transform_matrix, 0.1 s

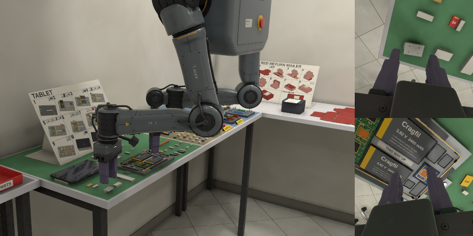R 311 -59 52, 0 1 -100, 75 -67 -1, 37. L 262 269 54, 0 0 -100, 17 -98 0, 40. Base. Camera -557 1192 583, 50 -83 -26, -85 -53 3
right matrix: 0.665 0.747 -0.002 0.311 0.747 -0.665 0.005 -0.059 0.003 -0.005 -1.000 0.052; gripper: 0.037
left matrix: 0.985 0.174 -0.003 0.262 0.174 -0.985 -0.002 0.269 -0.003 0.001 -1.000 0.054; gripper: 0.040
base: 0.000 0.000 0.000

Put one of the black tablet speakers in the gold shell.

right matrix: 0.426 0.905 -0.004 0.297 0.905 -0.426 -0.002 -0.105 -0.003 -0.003 -1.000 0.052
left matrix: 0.985 0.174 -0.002 0.262 0.174 -0.985 -0.001 0.269 -0.003 0.000 -1.000 0.054
